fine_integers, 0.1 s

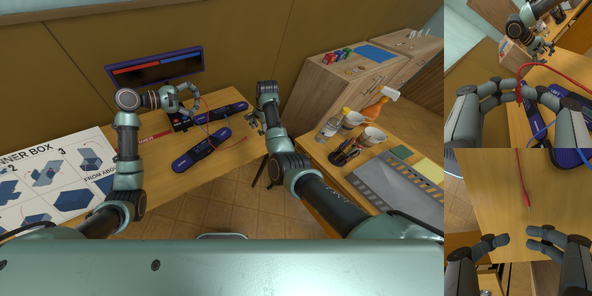R 639 -179 74, 1 -3 -100, 91 42 -1, 23, tips 0 -21 129, 12 19 131, -12 20 130. L 605 88 292, 46 -83 -31, -62 -6 -78, 4, tips 0 12 129, 12 -9 130, -12 -9 131. Base. Head 0 55. Camera 127 1 650, 57 0 -82, 0 -100 0
63900,-17936,7409,16855,26229,-384,2316,0,-2074,12945,1152,1950,13072,-1151,1955,13034,60461,8780,29239,13137,-21152,18128,390,0,1222,12901,1151,-879,12996,-1151,-878,13083,0,0,0,-18,9612

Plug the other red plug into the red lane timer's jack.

63871,-18019,7354,16860,26215,-317,2326,0,-2010,12922,1152,1963,13068,-1152,1964,13026,60476,8605,29231,13108,-21163,18127,0,0,557,12509,1152,-389,12747,-1152,-256,12743,5,17,0,-27,9611
